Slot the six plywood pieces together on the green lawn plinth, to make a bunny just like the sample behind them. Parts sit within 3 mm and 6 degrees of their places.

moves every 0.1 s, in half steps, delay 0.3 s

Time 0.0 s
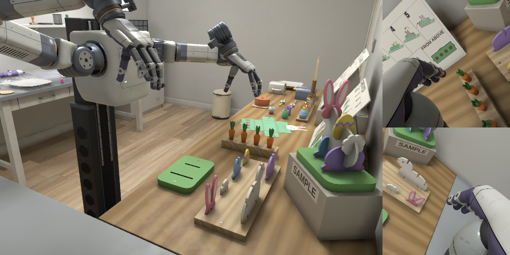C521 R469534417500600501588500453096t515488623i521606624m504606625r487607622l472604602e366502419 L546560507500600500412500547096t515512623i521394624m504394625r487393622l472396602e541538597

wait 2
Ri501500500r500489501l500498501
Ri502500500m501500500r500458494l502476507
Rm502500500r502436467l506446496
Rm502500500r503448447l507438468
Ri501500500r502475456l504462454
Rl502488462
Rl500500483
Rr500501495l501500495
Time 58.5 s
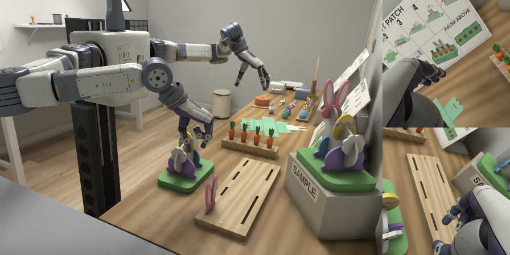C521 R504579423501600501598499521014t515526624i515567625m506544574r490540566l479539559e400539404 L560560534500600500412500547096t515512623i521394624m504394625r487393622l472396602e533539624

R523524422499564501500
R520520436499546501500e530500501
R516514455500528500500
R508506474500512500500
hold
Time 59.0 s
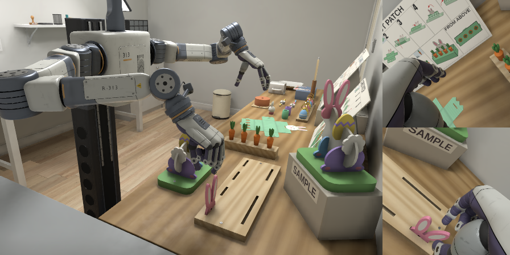C521 R510584403499600501592501460014t515526624i515567625m506544574r490540566l478539559e404540404 L560560534500600500412500547096t515512623i521394624m504394625r487393622l472396602e533539624

hold
hold
R500514500499500499500t500504500i500496500
R500528500
R499540501i500496500
R500542500t500503500i500496500
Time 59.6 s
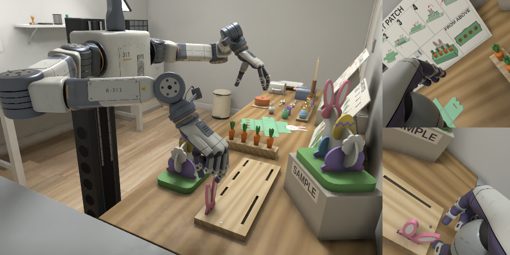C521 R512586398499600501588501453014t515526624i515567625m506544574r490540566l479539559e407540404 L560560534500600500412500547096t515512623i521394624m504394625r487393622l472396602e533539624

R500540500t500503500i500496500
R500528500i500495500
R500516500t499503500i500495500
Rt500503500i501495500
R500500500i501495500
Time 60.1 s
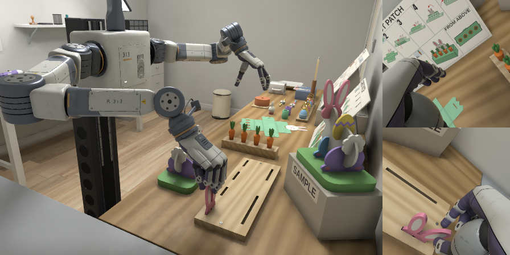C521 R512595398500600500588500453006t515531624i516562625m506544574r490540566l478539559e407543404 L560560534500600500412500547096t515512623i521394624m504394625r487393622l472396602e533539624

Rt500503500i501495500
Rt500503501i500495500
Rt500503501i500497500
Rt500503499i500495498
Rt501508496i502491496m500500497r500500498l500501498
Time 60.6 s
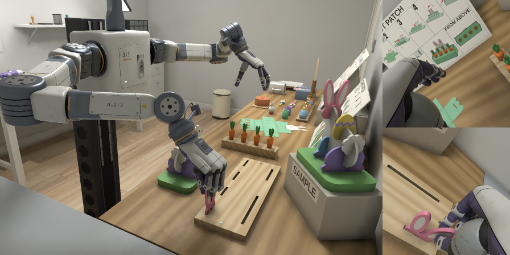C521 R512597398500600500588500453000t515535624i517555626m506544574r490540566l479539559e407544404 L560560534500600500412500547096t515512623i521394624m504394625r487393622l472396602e533539624

Rt501512495i502487495r500500497l501500497
Ri502489495m500500497l501501497
Rt501513496i502488495m500500497r500500497l501501498
R500490500m500500497r500500497l501500498
R500470500m500500497l500500498
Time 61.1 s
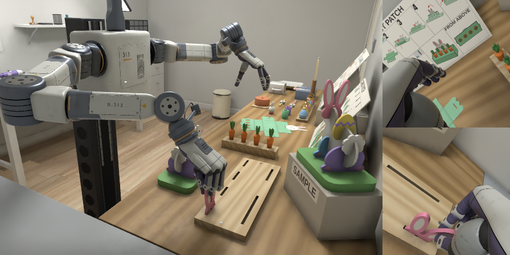C521 R512596398500600500588500453000t515536624i517552625m506544572r490540564l479539558e407544404 L560560534500600500412500547096t515512623i521394624m504394625r487393622l472396602e533539624

R500446508500492500500t501512496m500500497r500500497l500500498
R499424524500478500500
R496420547501462499500m500500497r499500497l500501498
R495430571501450499500e489476497
R495440588501440499500m500500497r500501498l500501498
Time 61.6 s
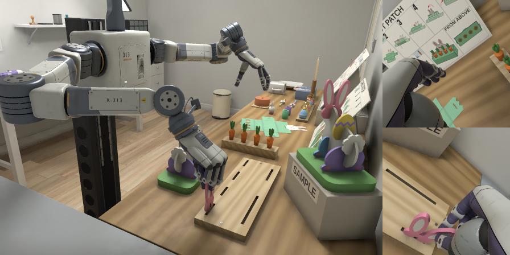C521 R512591399500600500589500454000t515536624i517552625m506544568r491540560l479540554e407542404 L560560534500600500412500547096t515512623i521394624m504394625r487393622l472396602e533539624

R496444596501434499500
R496444596503432500500
R496444596503428500500i502489496m500501499r499501499l500501499
R497444595503428497500
R496446596503428497500
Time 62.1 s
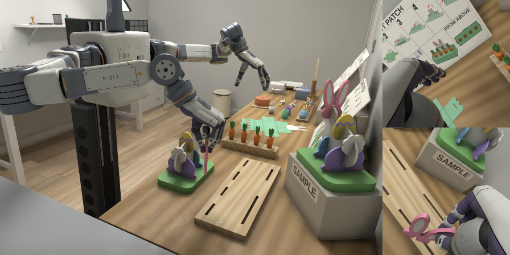C521 R511574417501600501600499497000t515536624i517552625m506544564r490541557l479541552e405537403 L560560534500600500412500547096t515512623i521394624m504394625r487393622l472396602e533540624

R496446596503430500500t502512496r500502499e554486505
R496444596503434500500
R496452593503440500500
R495470591503450500500
R498494568501462499500
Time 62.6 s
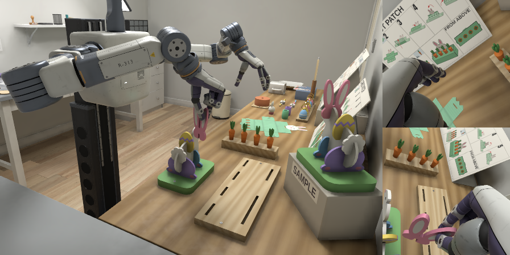C521 R510560441502600503583497555000t515537624i517552625m506545563r490542556l478542551e415535404 L560560534500600500412500547096t515512623i521394624m504394625r487393622l472396602e533539624

R499520535501476499500
R499528510501488501500
R500518500501496501500
hold
hold
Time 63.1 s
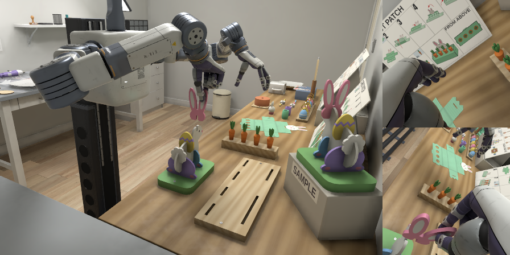C521 R509554460502600504555495583000t515537624i517552625m506545563r490543556l478542551e427535407 L560560534500600500412500547096t515512623i521394624m504394625r487393622l472396602e533539624

hold
hold
R499504501500506500500
R497508503503510500500
R497512503503510500500
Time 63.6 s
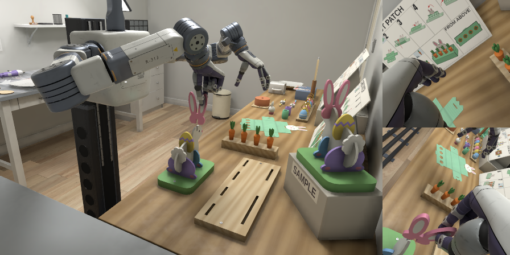C521 R509556460501600505554495584000t515537624i517552625m506545563r490543556l478542551e427536407 L560560534500600500412500547096t515512623i521394624m504394625r487393622l472396602e533539624

R496512501
R499512501500502500500
R500512500
R500512500
R500512500
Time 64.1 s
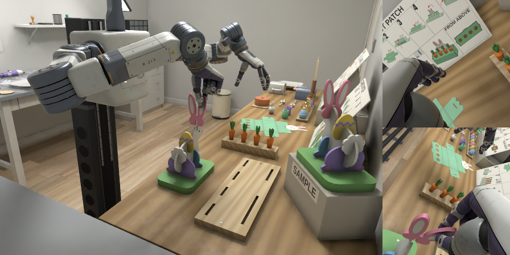C521 R509559460501600506558494581000t515537624i517552625m506545563r490543556l478542551e425537406 L560560534500600500412500547096t515512623i521394624m504394625r487393622l472396602e533539624

R500512500
R500512500e496498499
R500512500t503512496
R500510500
R500512500
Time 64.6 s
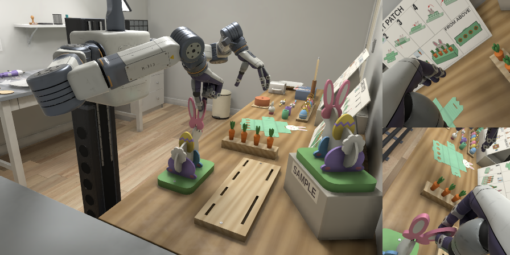C521 R509562460501600506558494581000t515537624i517552625m506545563r490543556l478542551e424538406 L560560534500600500412500547096t515512623i521394624m504394625r487393622l472396602e533539624

R500512500
R500512500
R500512500
R500512500
R500510500
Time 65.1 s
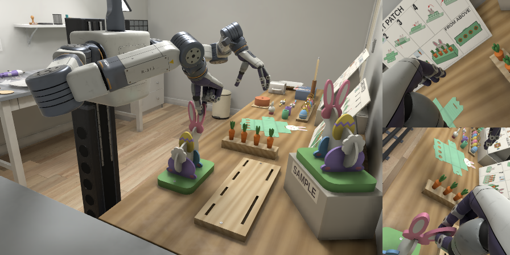C521 R509565460501600506558494581000t515537624i517552625m506545563r490543556l478542551e424539406 L560560534500600500412500547096t515512623i521394624m504394625r487393622l472396602e533539624

R500506500
hold
hold
Rt502506498i501494498
Rt500499500i500499500
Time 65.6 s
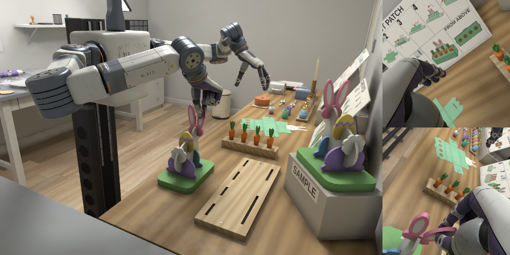C521 R509567460501600506558494581000t515537624i517552625m506545563r490543556l478542551e424540406 L560560534500600500412500547096t515512623i521394624m504394625r487393622l472396602e533539624

Rt500498500i500502500
Rt500496500i499504500
Rt500490500i498514499m500500502r500499502l500499501
Rt500489500i498515499m500497504r500497503l501497503
Rt500494501i499510500m500500505r500498506l500499504
Rt500499500m500498506r500499504l501498504
R500492500m500500507r500500503l500499506
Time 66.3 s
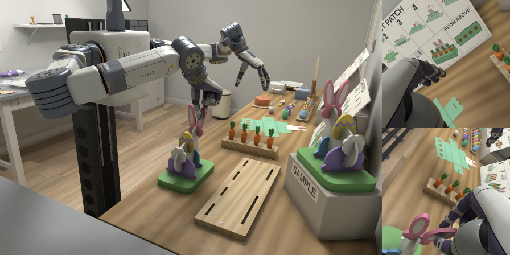C521 R509567460501600506558494581008t515529624i516561625m507545564r490542557l478542551e424540406 L560560534500600500412500547096t515512623i521394624m504394625r487393622l472396602e533539624

R500478500t500501500r500500502
R500456500500504500500m500501504r500500502
R499438499500510500500r500500502
R494434486500518500500r500500502l501500501
R487448468500526500500r500500502
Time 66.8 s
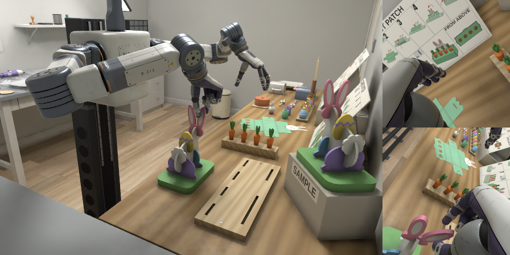C521 R509564460501600506559494581014t515526624i515568625m507543573r490540562l478539559e424539406 L560560534500600500412500547096t515512623i521394624m504394625r487393622l472396602e533539624

R480466447500534500500r500500502e449480489
R475482434500536500500e433482488
R472494428500536500500e429490490
R471498430500536500500
R472498431500536500500
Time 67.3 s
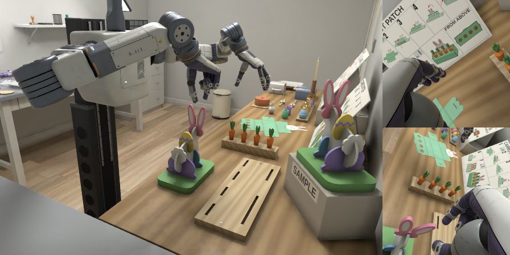C521 R506552453502600506574494567014t515526624i515568625m507543574r490540565l479539560e419533405 L560560534500600500412500547096t515512623i521394624m504394625r487393622l472396602e533539624

R474498432500536500500
R478498439500530500500
R482498452500524500500
R490498470499514501500
R496500487
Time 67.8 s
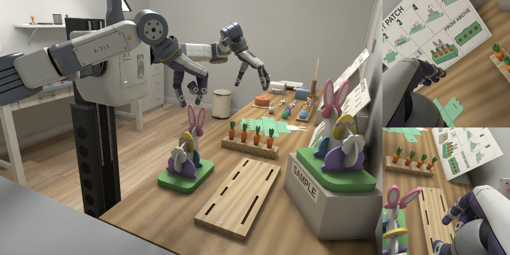C521 R499551435504600505591494541014t515526624i515568625m507543574r490540566l479539560e402532403 L560560534500600500412500547096t515512623i521394624m504394625r487393622l472396602e533539624

hold
R500500500500500500500
hold
hold
hold
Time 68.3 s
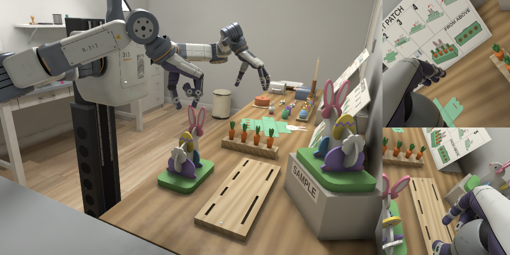C521 R497551430504600504594495533014t515526624i515568625m507543574r490540566l479539560e397532404 L560560534500600500412500547096t515512623i521394624m504394625r487393622l472396602e533539624

hold
hold
hold
hold
hold
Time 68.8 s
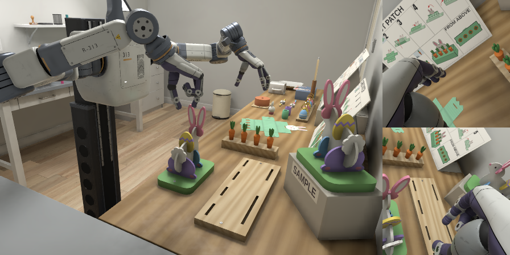C521 R497551430504600504594495533014t515526624i515568625m507543574r490540566l479539560e397532404 L560560534500600500412500547096t515512623i521394624m504394625r487393622l472396602e533539624

done
